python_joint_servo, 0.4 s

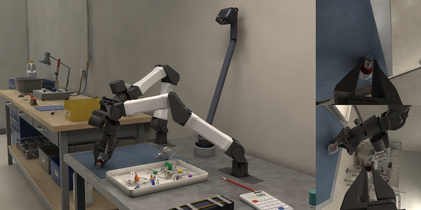R joints 4 -17 138 -14 58 71, 419 -152 1056, 77 57 -26, 11 28 95, 13. L joints 36 58 44 57 72 -84, 521 -53 871, 9 -45 -89, 81 -48 33, 27. Camera 1057 1299 1331, -51 -85 -14, -85 52 1
right.servo_j([0.066, -0.291, 2.412, -0.237, 1.021, 1.242])
right.gripper.move(0.013)
left.servo_j([0.634, 1.008, 0.765, 1.003, 1.251, -1.472])
left.gripper.move(0.027)

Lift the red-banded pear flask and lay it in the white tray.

right.servo_j([0.088, -0.275, 2.434, -0.283, 0.990, 1.246])
right.gripper.move(0.008)
left.servo_j([0.634, 1.008, 0.765, 0.997, 1.253, -1.471])
left.gripper.move(0.014)
